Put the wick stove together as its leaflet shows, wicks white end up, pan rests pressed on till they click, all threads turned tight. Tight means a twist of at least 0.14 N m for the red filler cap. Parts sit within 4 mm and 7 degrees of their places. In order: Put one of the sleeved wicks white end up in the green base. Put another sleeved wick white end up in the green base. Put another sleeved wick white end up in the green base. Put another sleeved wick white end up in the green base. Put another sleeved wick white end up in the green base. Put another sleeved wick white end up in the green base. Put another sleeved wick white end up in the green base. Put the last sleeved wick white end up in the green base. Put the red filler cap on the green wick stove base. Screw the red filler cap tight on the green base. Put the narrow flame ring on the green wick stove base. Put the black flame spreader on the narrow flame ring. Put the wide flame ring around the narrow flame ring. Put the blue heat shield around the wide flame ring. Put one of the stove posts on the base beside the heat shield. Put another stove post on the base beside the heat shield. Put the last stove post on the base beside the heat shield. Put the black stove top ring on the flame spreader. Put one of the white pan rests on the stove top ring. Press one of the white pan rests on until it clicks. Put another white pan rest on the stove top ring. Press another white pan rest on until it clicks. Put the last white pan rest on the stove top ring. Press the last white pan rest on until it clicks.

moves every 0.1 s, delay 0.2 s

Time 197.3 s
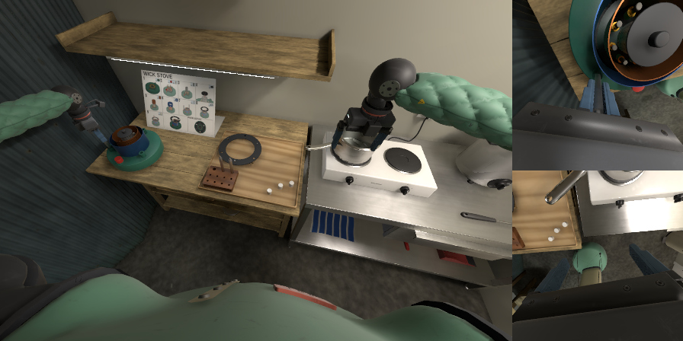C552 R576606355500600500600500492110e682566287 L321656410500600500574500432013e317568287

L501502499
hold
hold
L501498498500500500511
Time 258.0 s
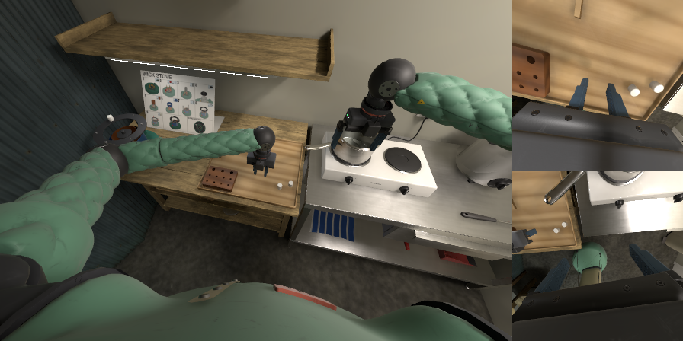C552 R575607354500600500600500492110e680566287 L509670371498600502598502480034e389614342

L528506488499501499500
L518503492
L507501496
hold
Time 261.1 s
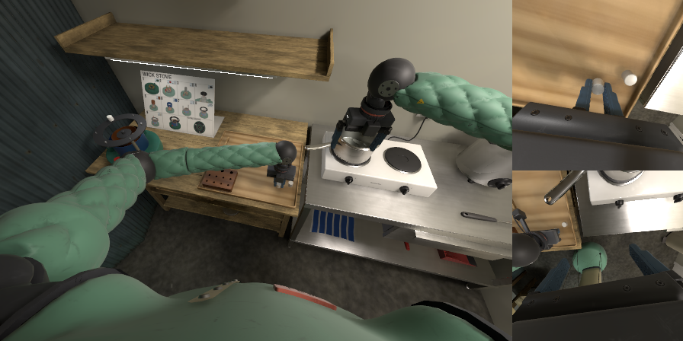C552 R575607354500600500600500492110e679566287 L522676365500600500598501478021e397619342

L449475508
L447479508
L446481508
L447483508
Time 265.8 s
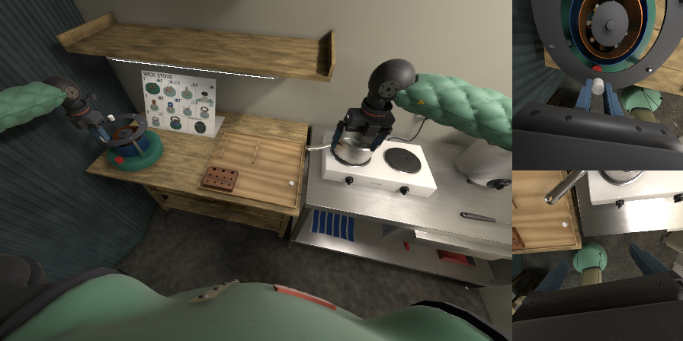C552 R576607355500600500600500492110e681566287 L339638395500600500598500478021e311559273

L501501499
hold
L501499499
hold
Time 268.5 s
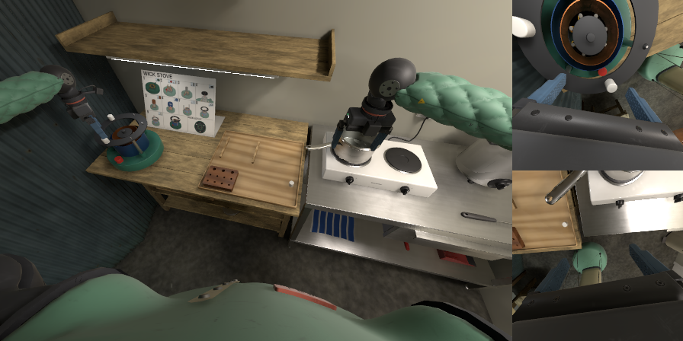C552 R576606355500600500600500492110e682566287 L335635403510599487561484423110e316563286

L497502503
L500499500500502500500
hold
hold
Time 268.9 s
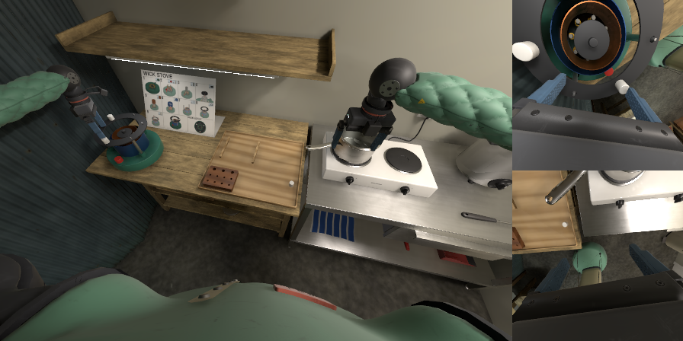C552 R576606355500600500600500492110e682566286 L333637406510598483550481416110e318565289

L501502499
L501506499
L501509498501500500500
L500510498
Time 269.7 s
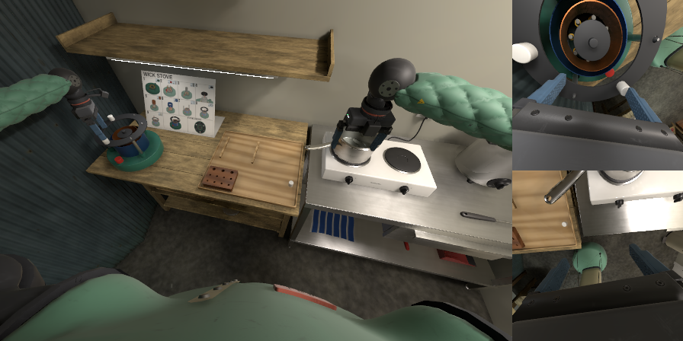C552 R575607356500600500600500492110e680566288 L332639407509598485550482415110e317566291

hold
hold
L500511498
L500504498
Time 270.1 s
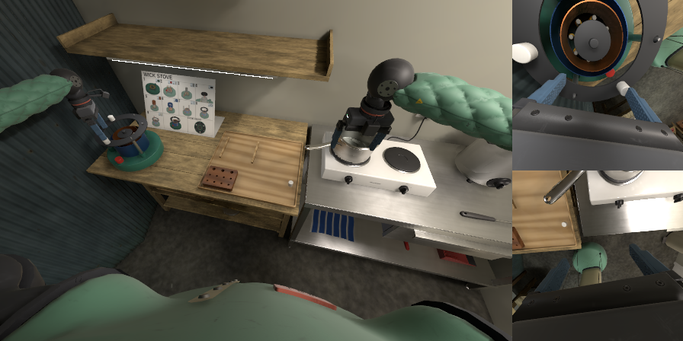C552 R575607356500600500600500492110e680567289 L332639408509598484550482415110e317566292

L500497498499500499500
L500492498e502496504
L501491497
hold
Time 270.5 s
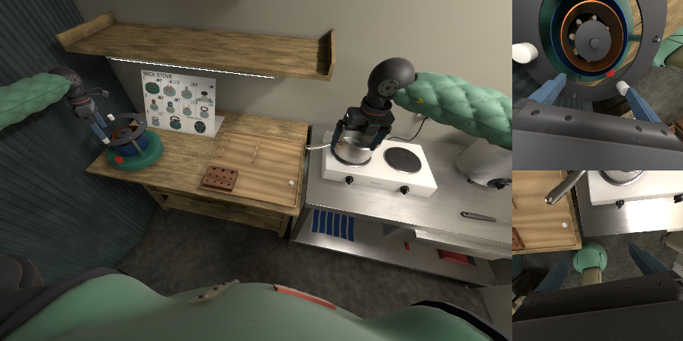C552 R576606355500600500600500492110e681566287 L333638406510598483550481416110e318565289

hold
hold
hold
hold
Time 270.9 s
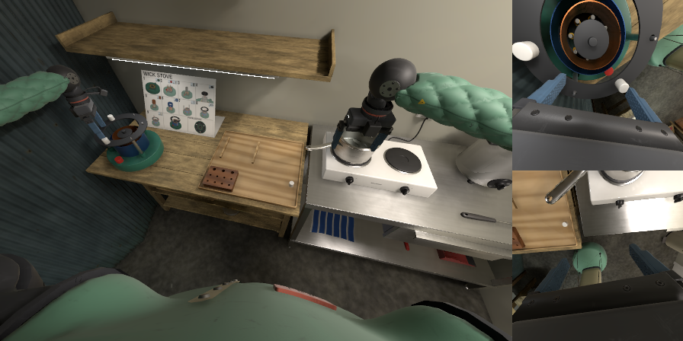C552 R576606355500600500600500492110e681566287 L333637406510598484550481416110e317564289

hold
hold
L501498499
hold
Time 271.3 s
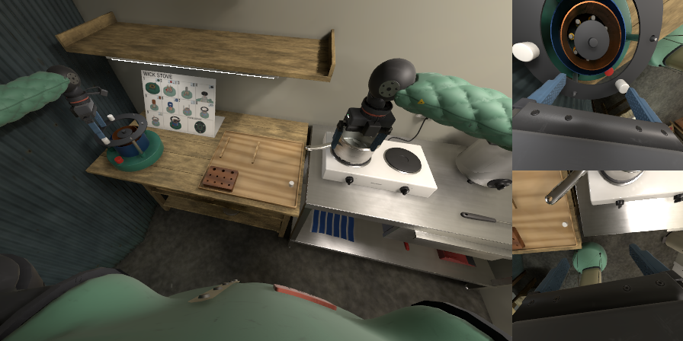C552 R576607355500600500600500492110e682566286 L333637406510598483550481416110e318565289

hold
hold
L502492499500499500460
L505485498500499500460
L518480495500499500460
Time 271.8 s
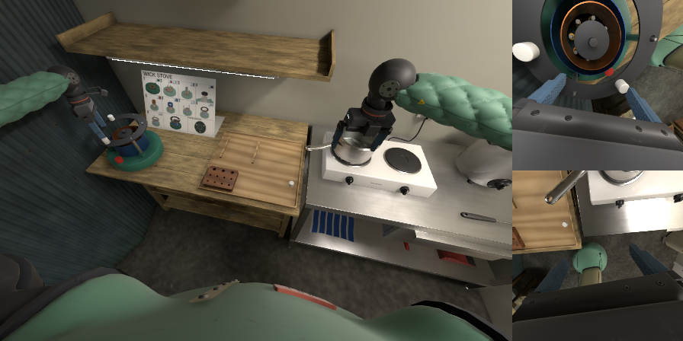C552 R576607355500600500600500492110e681566286 L333636406510598483550481416110e318564289

L534479492501499501460
L546487490501496501460
L551497489501494501463
L553505489501492501500
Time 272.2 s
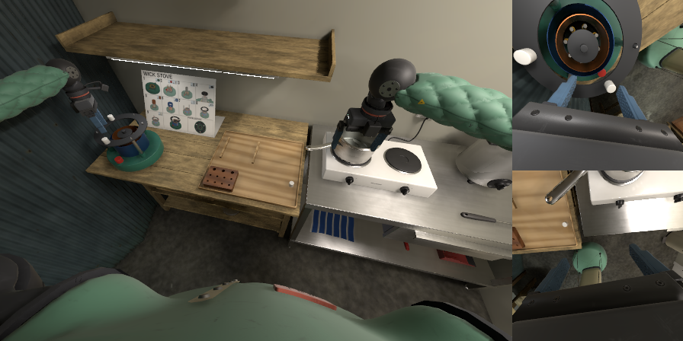C552 R576607355500600500600500492110e682566286 L343630404510598485552482417070e317563287

L553509490501492501500
L553511489501493501500e507508513
L554511489501494501500e508509515
L555510489501494501500e510513517
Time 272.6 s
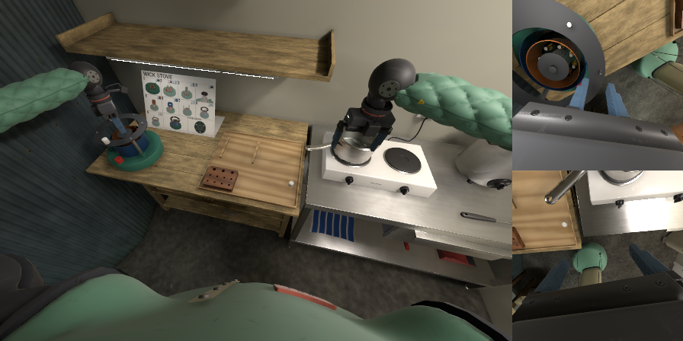C552 R576607355500600500600500492110e681566287 L368634400509599487563485424033e317565289

L555512488500494501500e511515518
L554511489501494501500e513514521
L554511489501494501500e514515522
L554511489501494500500
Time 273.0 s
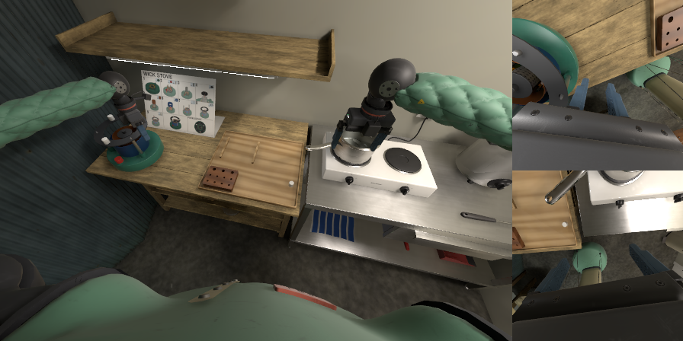C552 R576607355500600500600500492110e681566287 L391639396508599489570487429033e320569294

L554512488501494500500
L553511489501494501500
L553511489500494501500
L555511488501494501500e524520528
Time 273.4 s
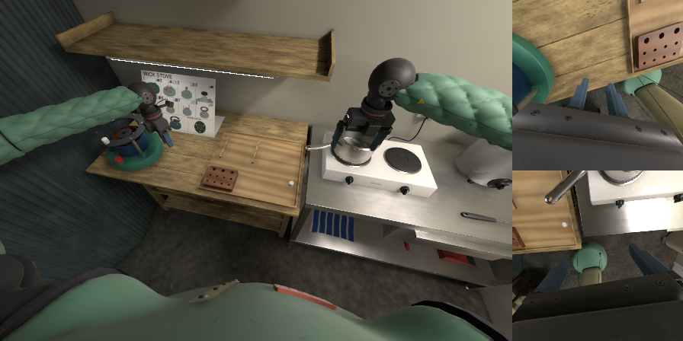C552 R576606355500600500600500492110e681566287 L411644392508599491575488435033e326576302

L555512488501494501500e526519529
L553511489501495501500
L553512489501495501500
L554511489501494501500
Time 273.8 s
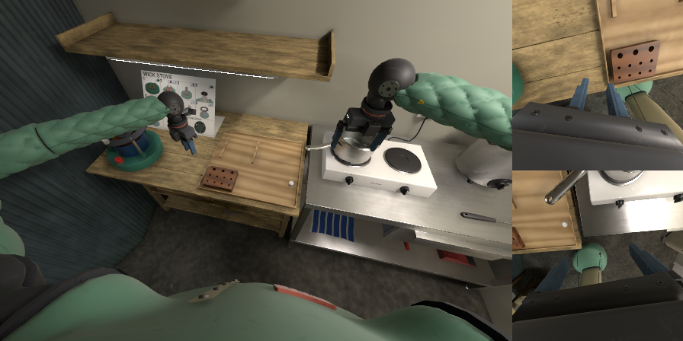C552 R575607355500600500600500492110e681566287 L434650388506600493581491442033e335584312

L554512489501494501500
L553512488501494501500e536521528
L552512488501494501500e537520527
L554511489501494501500e540522526
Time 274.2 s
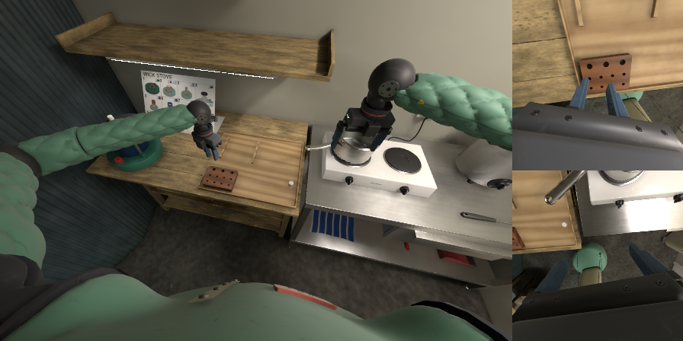C552 R575607355500600500600500492110e681566287 L457656383505600495586493449033e348593323

L553512489501494501500e542523524
L553512488501494501500e544523523
L553511489501495501500e545522522
L552511489501495500500e547521520
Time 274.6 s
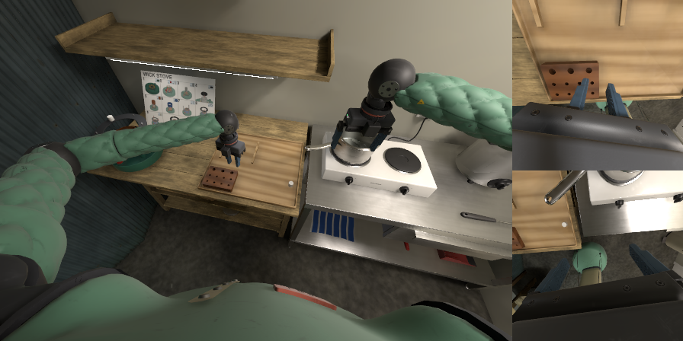C552 R575607355500600500600500492110e680566286 L480661379503600496590495457033e364602333

L552511489501494500500
L552512489501494501500
L552511489501494501500
L553512488501494501500
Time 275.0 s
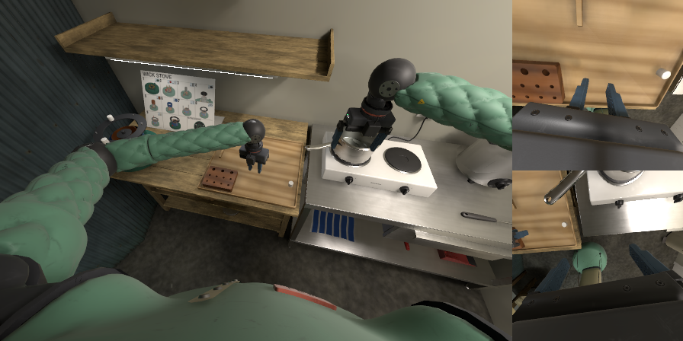C552 R575607354500600500600500492110e680566286 L506667374502600498594497466033e383611341

L551512488501494501500e552515511
L549511489501495501500
L543508491502495500500
L531506493501496500500
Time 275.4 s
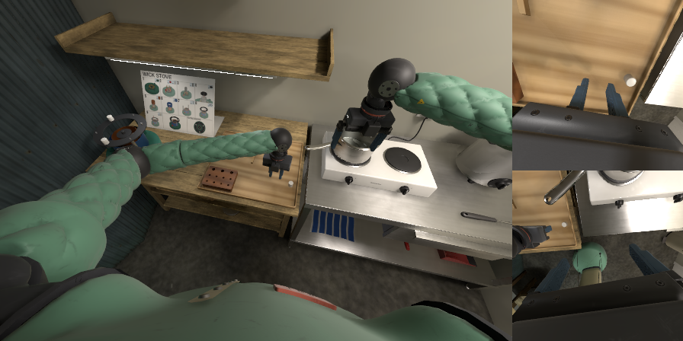C552 R575607354500600500600500492110e680566287 L526672370500600499596499474033e405618345

L518503495
L508501497
hold
hold
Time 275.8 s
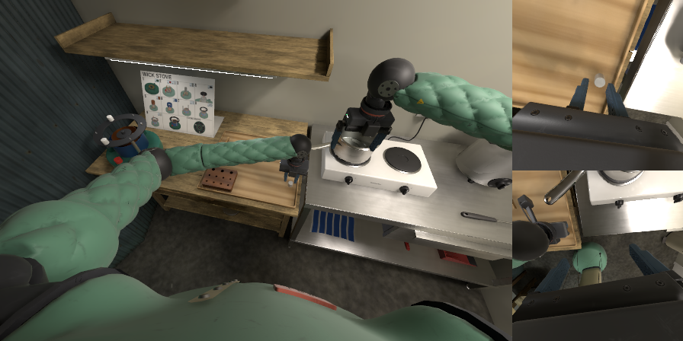C552 R574607354500600500600500492110e679566287 L538675368500600500597500478033e413621346

hold
hold
hold
hold
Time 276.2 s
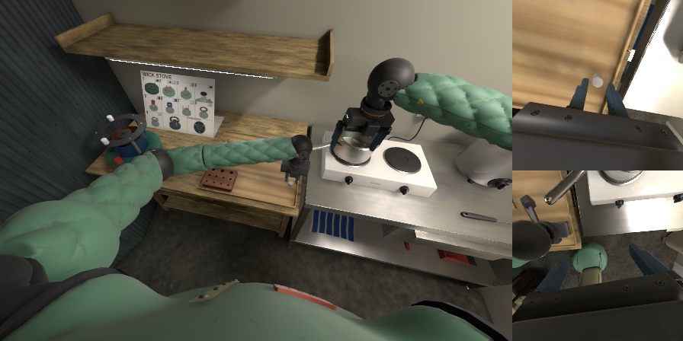C552 R575607354500600500600500492110e679566287 L538675368500600500597500478033e414621346

L498498498
hold
hold
hold
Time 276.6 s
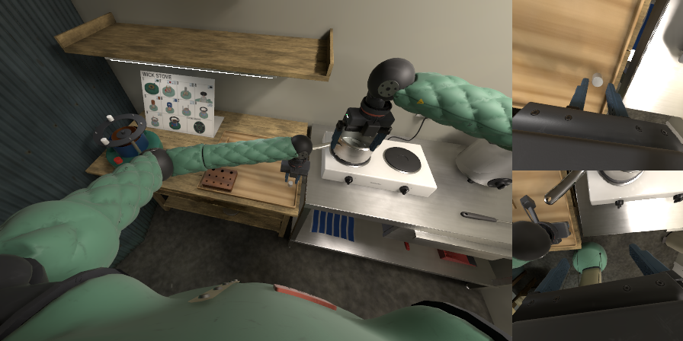C552 R575607354500600500600500492110e679566287 L538675368500600500597500478033e413621346

L499505499
L499512499
L499515499
L499513500
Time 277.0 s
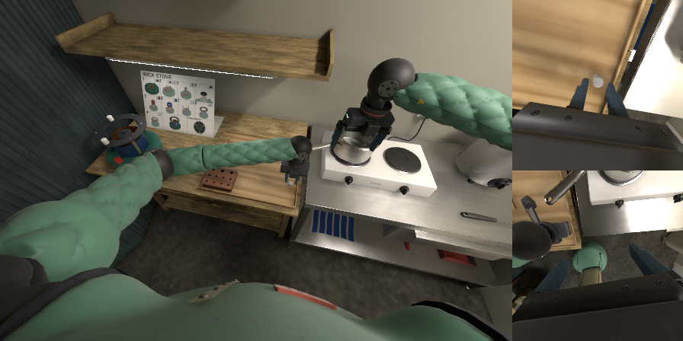C552 R575607355500600500600500492110e679566287 L538678368500600500597500478033e413622345

L499507500
hold
hold
L499498499501500500467
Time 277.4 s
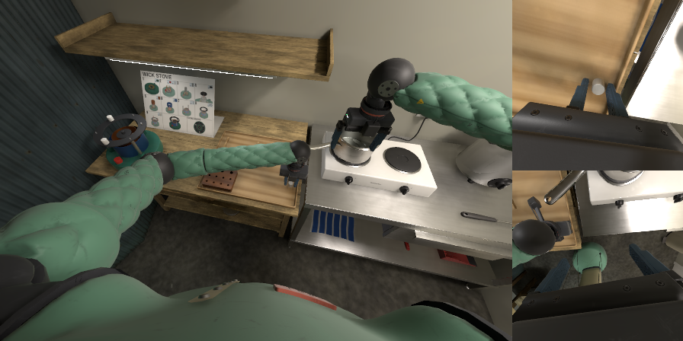C552 R575607354500600500600500492110e679566287 L538682368500600500597500478033e414623344

hold
hold
hold
hold
hold
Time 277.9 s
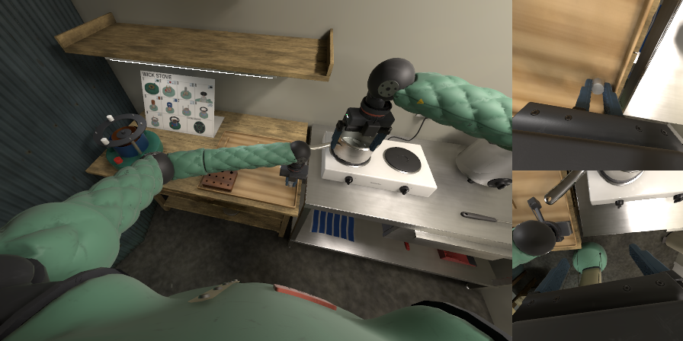C552 R575607355500600500600500492110e679566287 L538682368500600500597500478021e414623344

L499492499e504495504
L498484500
L492471502
L484462504
L472460508
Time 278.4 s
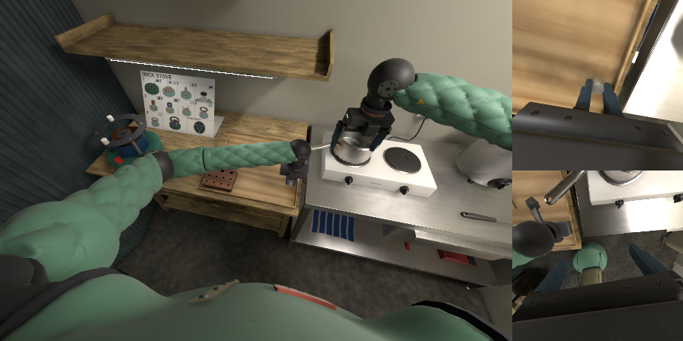C552 R575607354500600500600500492110e679566287 L537676368500600501597500478021e412620346

L462463511e470480504
L454469514e464480501
L451476515e461482497
L450481516e461484494
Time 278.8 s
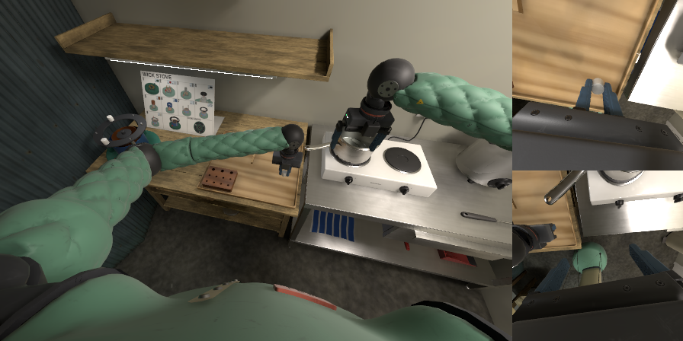C552 R575607354500600500600500492110e679566287 L522660373500600501597500478021e398612347

L449483516e461483492
L448485517
L449485516
L448485516
